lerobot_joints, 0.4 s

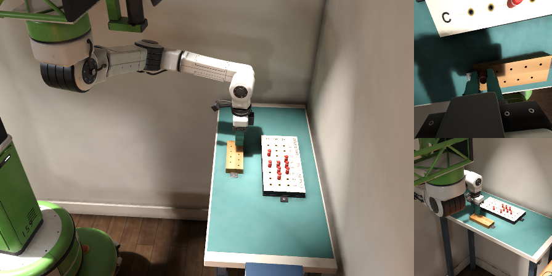R joints -84 70 96 81 -71 -82 -8, 730 308 864, 0 0 -100, 14 -99 0, 18. Torso joints 481. Base. Camera 861 -804 1778, -17 76 -63, 98 21 -1
{"j1.pos": -83.5, "j2.pos": 69.5, "j3.pos": 95.8, "j4.pos": 81.4, "j5.pos": -70.6, "j6.pos": -81.6, "j7.pos": -8.3, "grip.pos": 19, "t1.pos": 480.6, "forward.pos": 0.0, "left.pos": 0.0, "turn_left.pos": 0.0}

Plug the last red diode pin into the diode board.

{"j1.pos": -83.5, "j2.pos": 69.5, "j3.pos": 95.8, "j4.pos": 81.3, "j5.pos": -70.6, "j6.pos": -81.6, "j7.pos": -8.2, "grip.pos": 1, "t1.pos": 480.6, "forward.pos": 0.0, "left.pos": 0.0, "turn_left.pos": 0.0}
